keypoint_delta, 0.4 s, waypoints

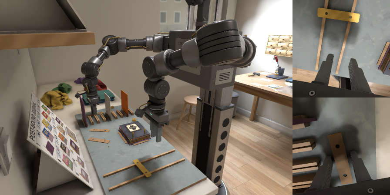R -340 527 1084, 0 100 0, -52 0 86, 36. L 34 424 651, 0 100 0, -47 0 88, 31. Base. Camera 1371, 0 36 93, 100 1 0

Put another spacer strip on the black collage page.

R501500501482500528517500470 L500500500 B500500500
